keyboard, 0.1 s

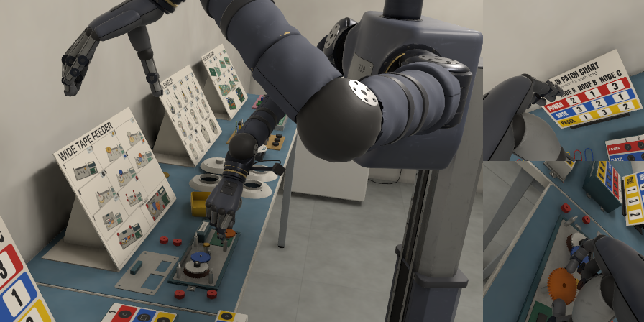R 7 651 1226, -9 100 2, -27 0 -96, 23, tips 17 21 107, 17 73 107, 6 45 62, -10 42 56, -22 42 51. L -168 196 801, 0 100 0, 99 0 10, 96, tips 15 12 123, 21 -106 124, 4 -106 125, -13 -107 122, -28 -104 102. Base. Camera 699, 3 35 94, 100 -7 0

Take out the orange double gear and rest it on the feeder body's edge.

R> f1 x15
